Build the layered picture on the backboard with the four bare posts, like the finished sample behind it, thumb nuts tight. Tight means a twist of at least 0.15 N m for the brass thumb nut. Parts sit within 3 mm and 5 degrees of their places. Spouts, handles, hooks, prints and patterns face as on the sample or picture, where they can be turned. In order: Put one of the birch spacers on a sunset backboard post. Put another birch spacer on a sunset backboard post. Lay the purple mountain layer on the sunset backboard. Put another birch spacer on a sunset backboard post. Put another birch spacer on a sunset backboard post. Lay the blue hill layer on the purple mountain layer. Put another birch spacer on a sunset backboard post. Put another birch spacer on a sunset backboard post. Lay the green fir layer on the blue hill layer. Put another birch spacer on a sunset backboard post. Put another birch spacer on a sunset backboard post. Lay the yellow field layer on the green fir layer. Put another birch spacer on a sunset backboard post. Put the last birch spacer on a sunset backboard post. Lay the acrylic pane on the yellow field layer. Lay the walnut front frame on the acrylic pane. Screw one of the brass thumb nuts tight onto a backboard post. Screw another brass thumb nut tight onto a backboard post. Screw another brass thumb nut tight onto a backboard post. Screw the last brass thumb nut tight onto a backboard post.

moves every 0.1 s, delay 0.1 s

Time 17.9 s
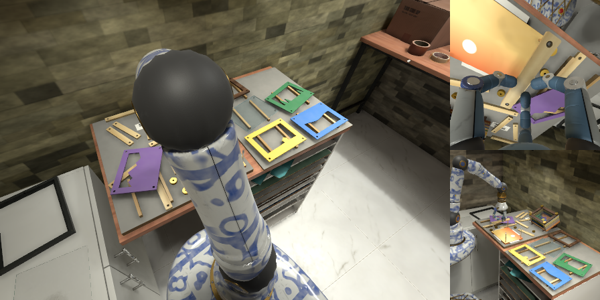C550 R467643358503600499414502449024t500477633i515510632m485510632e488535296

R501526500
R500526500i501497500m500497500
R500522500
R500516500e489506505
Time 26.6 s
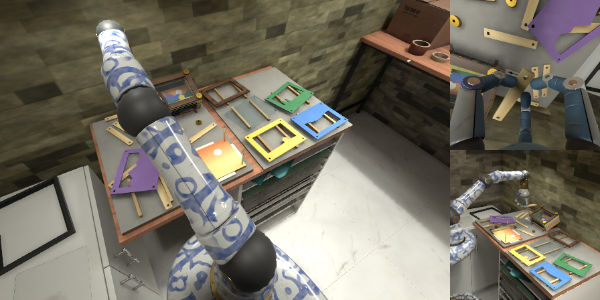C550 R428624402500600501407501464023t500477633i515510632m485510631e465564328

R544497483500498500500e515463470
R548504480500498499500
R548507480500497498500
R549508481500497498500
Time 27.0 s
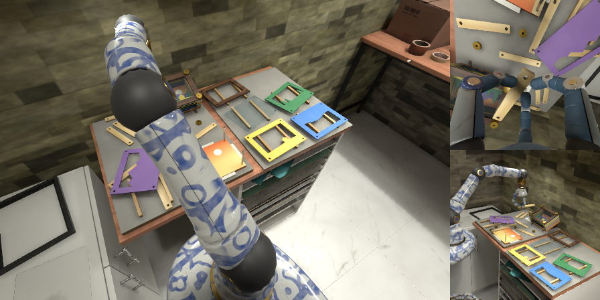C550 R447622394500600501408501461023t500477633i515510632m485510631e473549315

R550509481501498499500
R549509480501498499500
R549508480500497498500
R549508481500497498500
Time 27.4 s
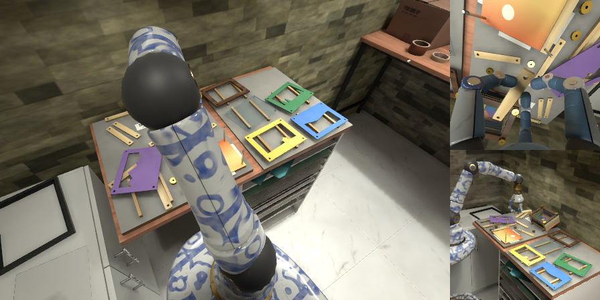C550 R469627385501600502410502457023t500477633i515510632m485510631e485539306

R549508481500498499500
R549508481500498499500
R549508481500498499500
R548509481500498499500
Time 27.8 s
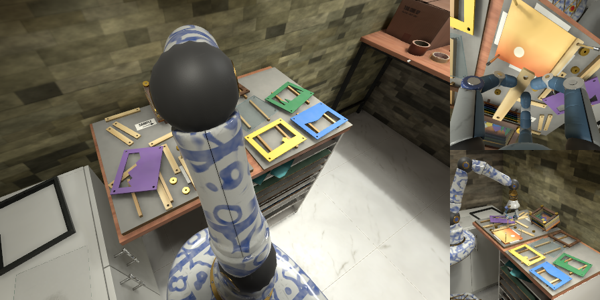C550 R491630377502600503411503454023t500477633i515510632m485510631e496534300

R546510482500497498500
R539511485
R529511489500499499500
R516508494
